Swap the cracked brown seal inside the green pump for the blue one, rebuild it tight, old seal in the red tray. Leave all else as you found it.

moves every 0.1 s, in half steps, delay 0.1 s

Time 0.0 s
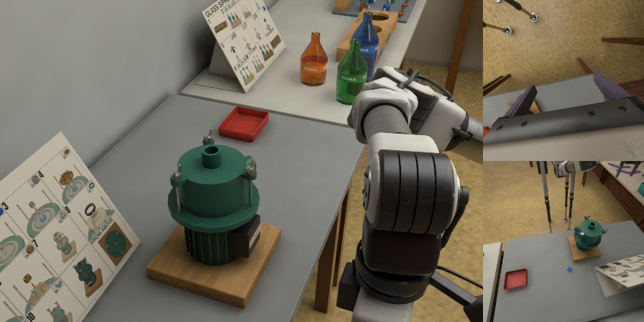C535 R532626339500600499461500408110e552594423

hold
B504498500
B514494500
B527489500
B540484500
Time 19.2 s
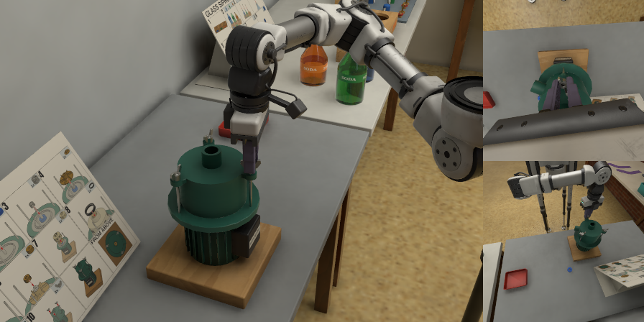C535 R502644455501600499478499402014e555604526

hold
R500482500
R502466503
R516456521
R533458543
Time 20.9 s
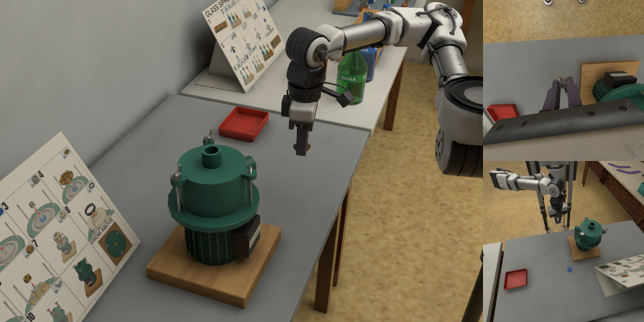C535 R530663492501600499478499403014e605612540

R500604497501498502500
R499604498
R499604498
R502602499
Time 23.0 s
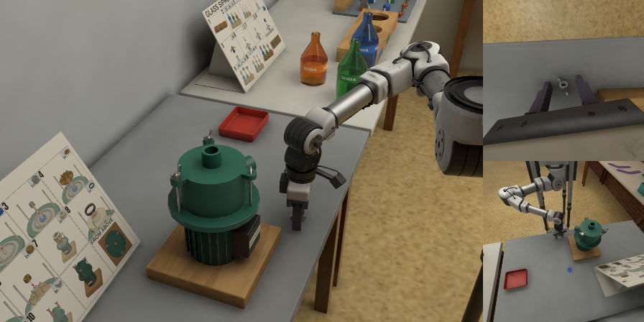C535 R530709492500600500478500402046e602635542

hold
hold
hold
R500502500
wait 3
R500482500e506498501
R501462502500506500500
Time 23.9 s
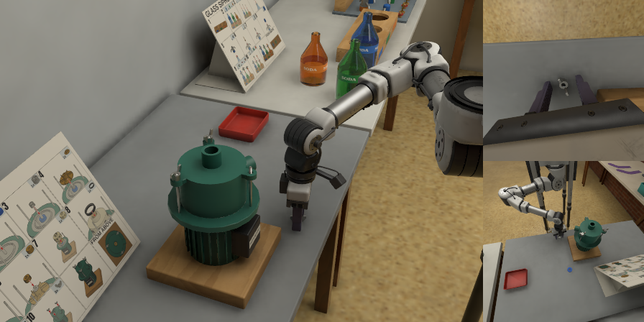C535 R530709492500600500478500402046e602635542

R501442502500532500500
R498430501500562500500
R498424501498580501500
R500424500497586500500
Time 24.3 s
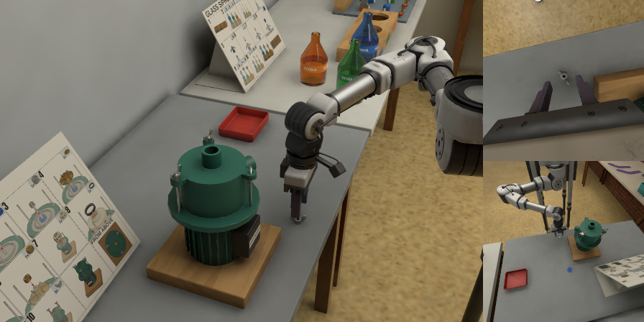C535 R530698492500600500456500410046e604630542

R500426500499586498500
R500426503500586500500
R498424501500586500500
R501424502500588500500
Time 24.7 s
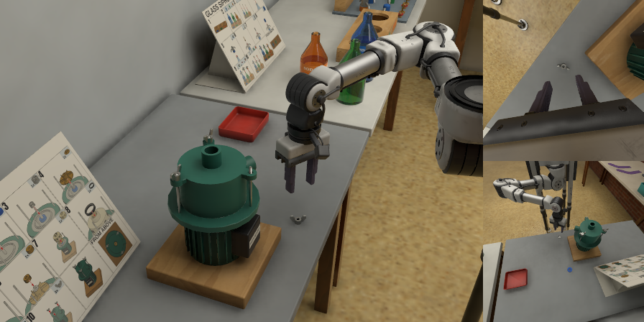C535 R530682492500600500412499453046e605621541

R500426500500588500500
R498426501497586500500
R498424501497586500500
R498426501500586500500
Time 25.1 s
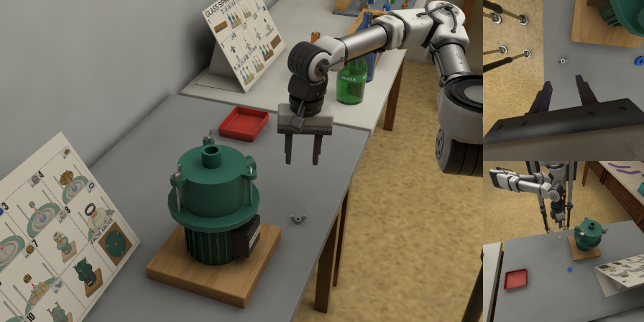C535 R530665492499600500401499516046e607609539

R496432501500586500500e501460484
R490436500500586500500e488484494
R483444498500586500500e481482494
R478450497500586500500e477476492
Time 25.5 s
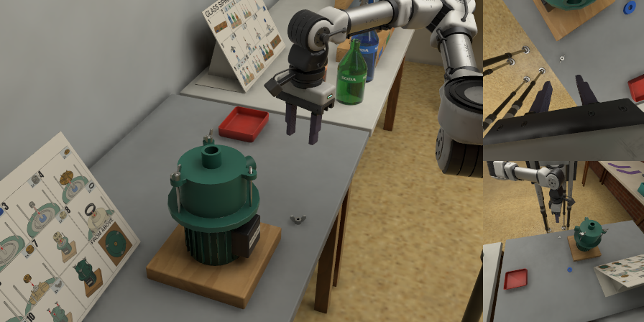C535 R529650492499600500430499572046e608600536

R474458495500586500500e471476492
R468464494500586500500e461484494
R460470493500586500500e454486495
R454476492500586500500e448492497
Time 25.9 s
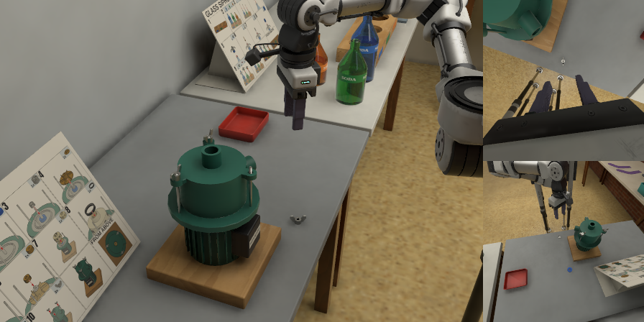C535 R523640490499600500487499599046e601595534

R450482490500586500500e440500497
R446488488500586500500e439502496
R442494489500586500500e440494490
R438496487501586502500e438494487
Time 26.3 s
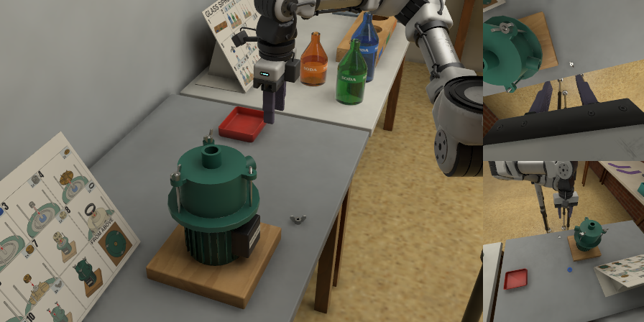C535 R512636488500600500548499588046e589594533

R435500487501586502500e438496484
R432502486501586502500e434508485
R432500486500586500500e436502481
R435500487500586500500e436508481
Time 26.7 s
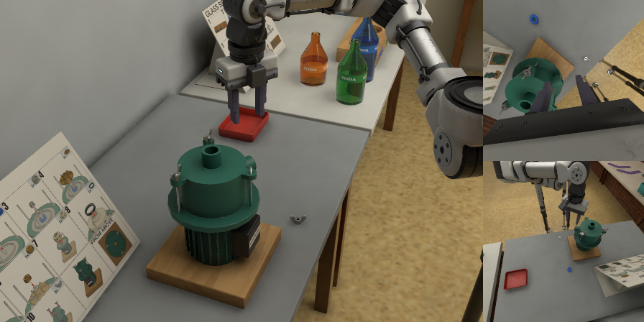C535 R499636486500600501591499542046e575594530

R435502487501588502500e442500476
R438506487501584502500e451490472
R453514491501560502500
R474522495501534502500
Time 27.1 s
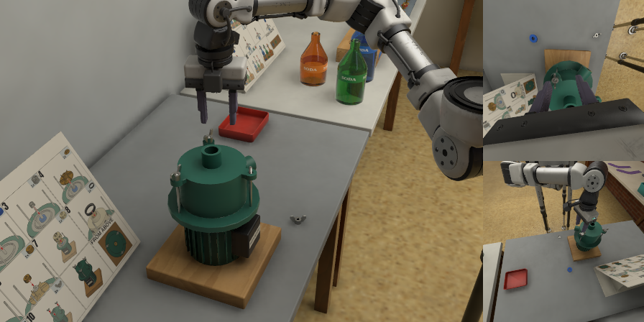C535 R485636483501600500598499480046e562593525

R489518498500516503500
hold
R500500500500500500500
hold
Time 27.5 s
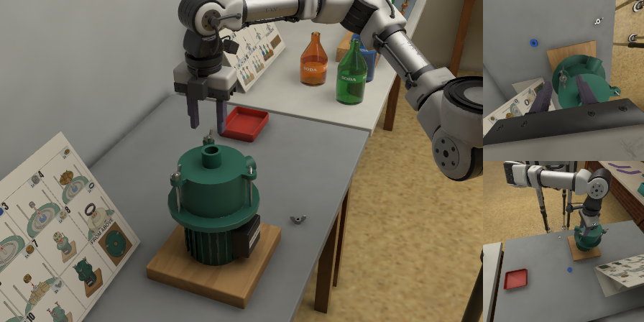C535 R481639482500600500593500464046e560593523

hold
R500514500
R500528500
R500534500
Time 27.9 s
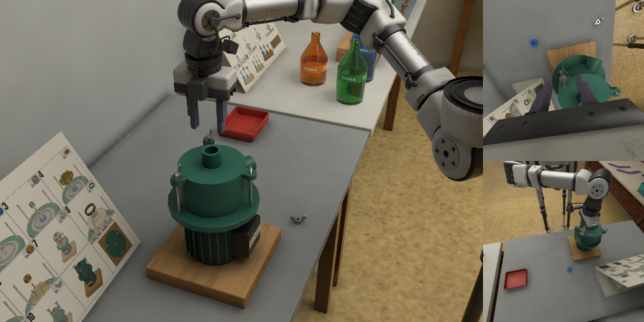C535 R481640482501600501593500464046e560594523

R500530500
R500518500
hold
hold
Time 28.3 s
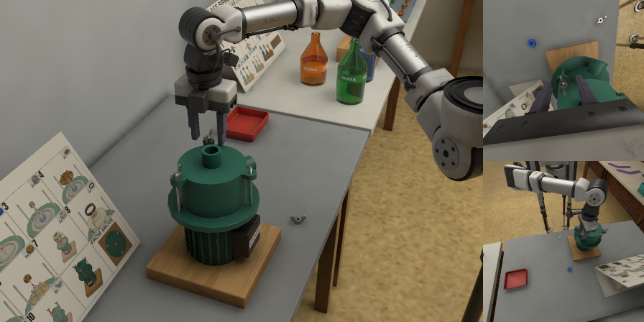C535 R481646482501600501593500464046e560596525

R500500500500500500460
R500500500500500500460
R500500500500500500460
R500500500500500500460
hold
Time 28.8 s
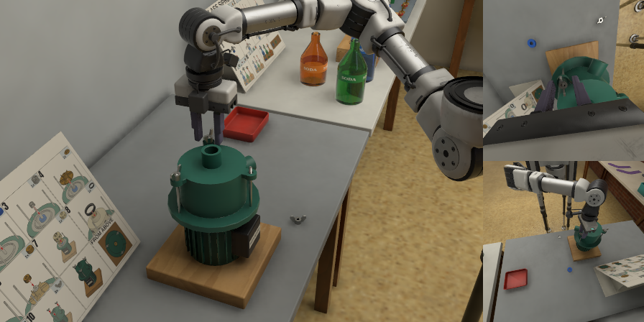C535 R481646482501600501593500464026e560596525

hold
hold
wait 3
R502500499500458500500
R502500499499414498500
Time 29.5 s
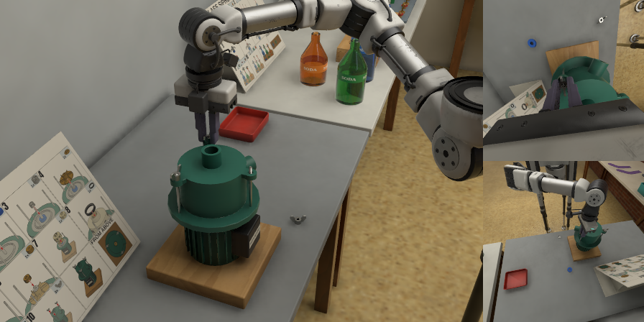C535 R481646482500600501594500467015e560596525

R502500499499396498500
R502500499499394498500
R502500499500396500500e489534508
R502500499500396500500
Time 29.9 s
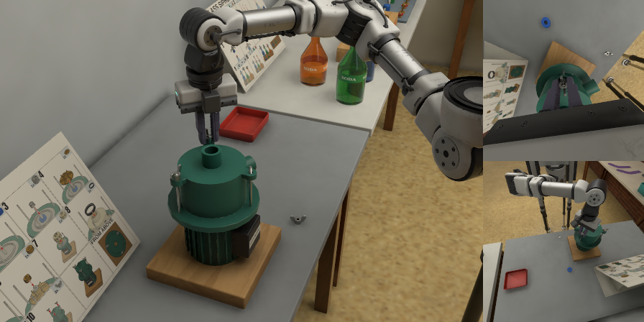C535 R481646482500600501592500540015e558601526

R502500499499396498500
R502500499500396497500
R500500497502396499500e500500500
R500500497500402500500
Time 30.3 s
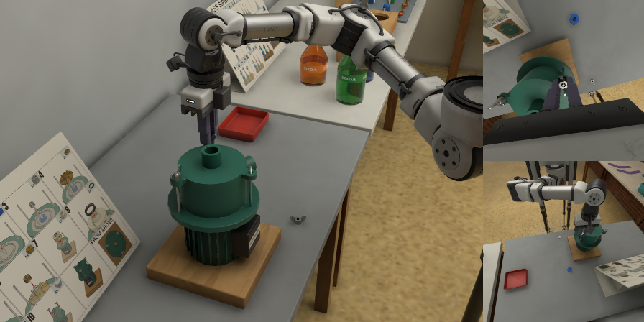C535 R481646482499600501538500592015e557608528

R500500497500438500500
hold
hold
hold
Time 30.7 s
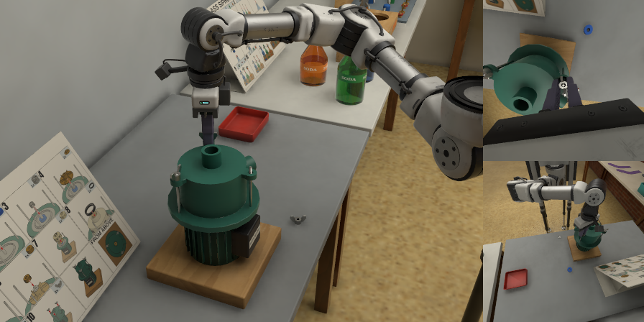C535 R481646482499600500502500600015e557608528

R500500497500500500529
hold
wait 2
R500500500
hold
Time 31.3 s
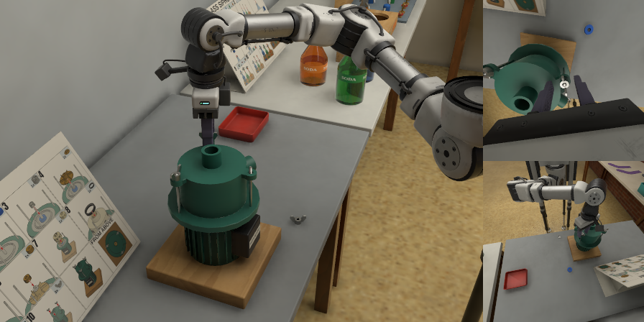C535 R481646482499600500502500600044e557608528

R501500504
R499498508
R508498514
R526500515
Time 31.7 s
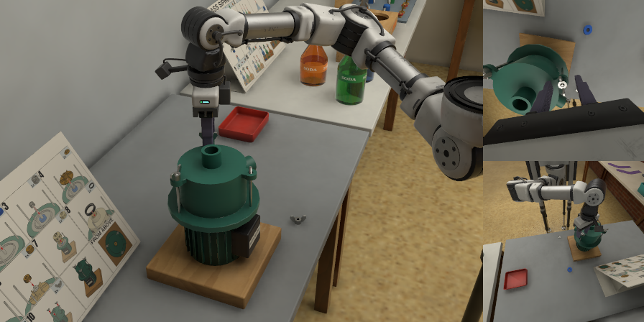C535 R481646483499600500502500600044e557608528

R536500518
R530498527
R514498535
R496500538
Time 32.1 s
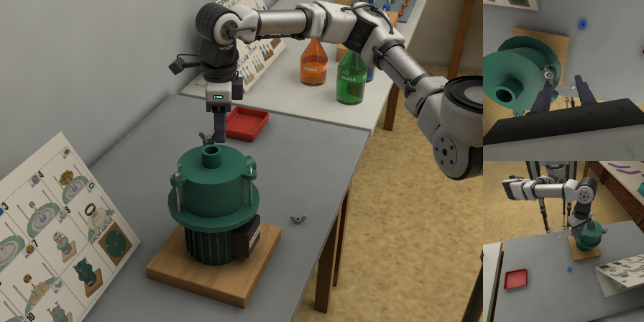C535 R487646488499600500502500600044e563608531

R478502534500500497500
R465502526
R456500511
R455500497
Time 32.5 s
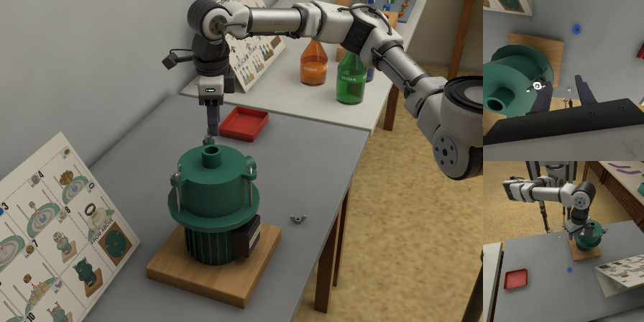C535 R482646494500600500502500600044e563609531

R460500483501500502500
R468500471
R486500465
R504500462
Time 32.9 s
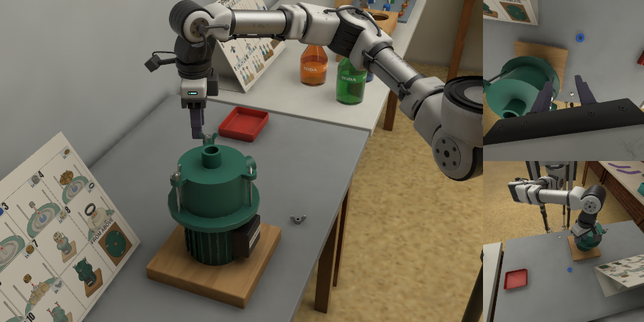C535 R475646490500600500502500600043e555608527

R521500464
R534500472
R543498487
R547498502
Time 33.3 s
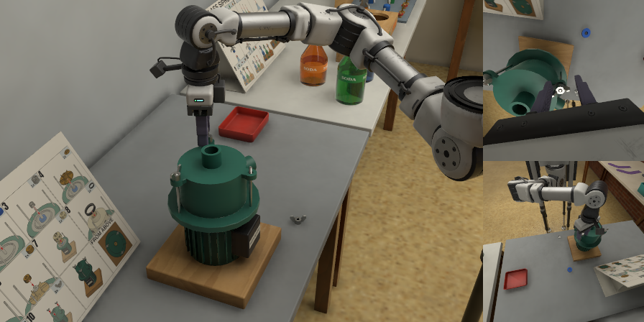C535 R479646484499600501502499600044e556607527

R542498516
R530500527
R515500536
R497500540
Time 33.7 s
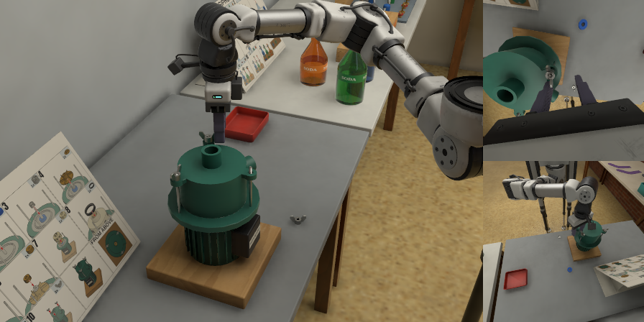C535 R487646488499600500502500600044e563608531

R479500536
R465500526
R457500513
R453502498
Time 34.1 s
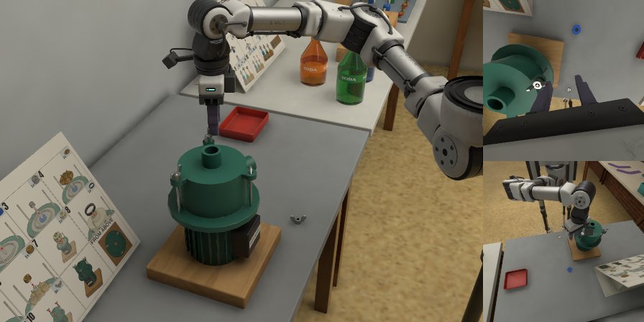C535 R482645494500600500501500600044e563608531

R458502484
R470500470
R485498464
R504500462
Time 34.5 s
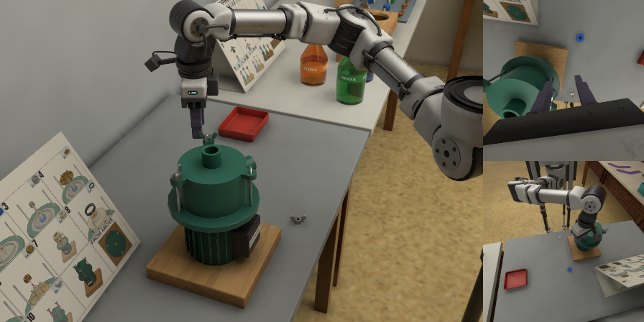C535 R475646490500600500502500600043e555608527

R519500466
R535500474
R543498487
R547498502
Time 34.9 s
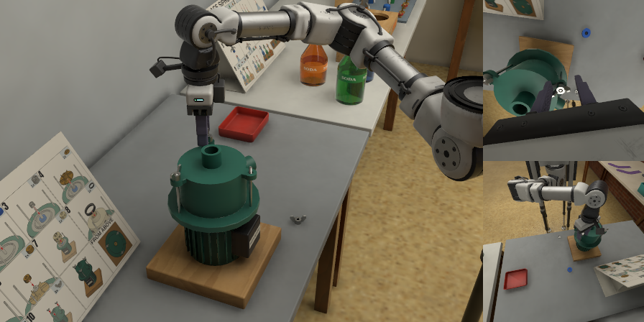C535 R479646484499600501502499600044e556607527

R542498516
R530500530e533514520
R513500538e524512515
R496500538
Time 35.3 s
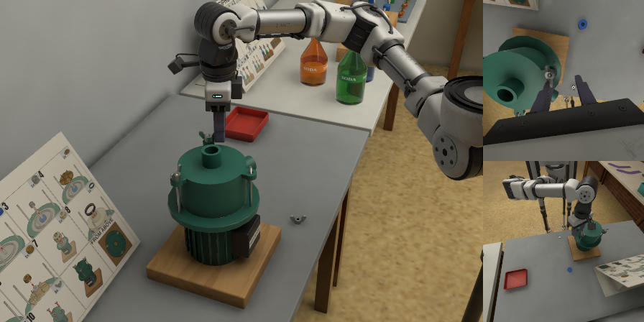C535 R487645488499600500502500600044e563608531

R481500534
R466500525
R457500513
R453500498
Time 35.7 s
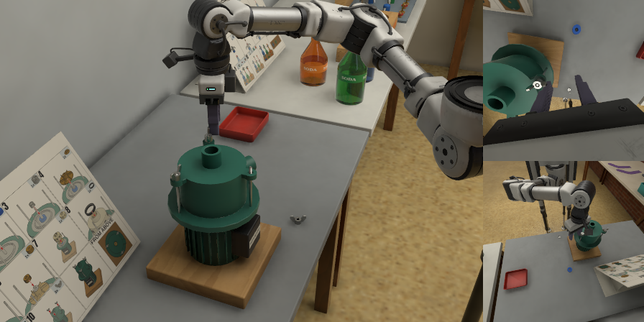C535 R482645494500600500501500600044e563609531

R458502484
R468500471
R485500464
R504500462
